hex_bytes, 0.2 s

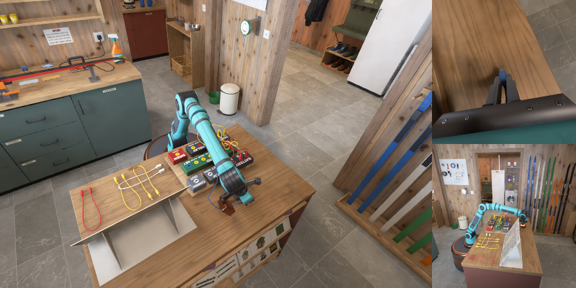R 196 918 627, 44 87 20, 41 0 -91, 12. Base. Camera 979, 3 67 74, 100 -4 0

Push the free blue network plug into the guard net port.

8197C27898347A57ABFFF800800800
